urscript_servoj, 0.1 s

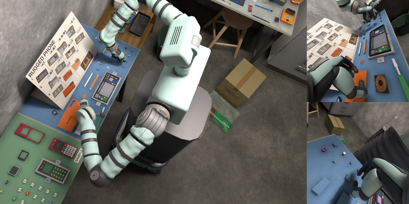R joints 83 45 -109 95 138 -74 -108, 360 -163 829, 12 6 -99, -99 4 -12, 8, tips 15 25 91, 15 54 91, 6 36 62. L joints 24 65 -44 123 -141 55 173, 374 195 863, -1 0 -100, -65 76 0, 14, tips 14 -21 91, 14 -58 92, 5 -36 62. Torso joints 294. Base. Camera 80 625 2297, -1 -40 -92, -91 -38 17
servoj([1.4420, 0.7928, -1.8942, 1.6573, 2.4055, -1.2959, -1.8886]) # right
rq_move(230) # right
set_thumb([0.015, 0.025, 0.091]) # right
set_index([0.015, 0.054, 0.091]) # right
set_middle([0.006, 0.036, 0.062]) # right
servoj([0.4195, 1.1331, -0.7753, 2.1522, -2.4675, 0.9674, 3.0177]) # left
rq_move(211) # left
set_thumb([0.014, -0.021, 0.091]) # left
set_index([0.014, -0.058, 0.092]) # left
set_middle([0.005, -0.036, 0.062]) # left
set_torso([0.294])
set_base([0.000, 0.000, 0.0000])

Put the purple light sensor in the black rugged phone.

servoj([1.4258, 0.8636, -1.9193, 1.6263, 2.4706, -1.4017, -1.9579]) # right
set_thumb([0.015, 0.024, 0.090]) # right
set_index([0.014, 0.054, 0.091]) # right
servoj([0.4202, 1.1333, -0.7754, 2.1525, -2.4679, 0.9688, 3.0179]) # left
rq_move(212) # left
set_base([0.000, 0.000, 0.0003])
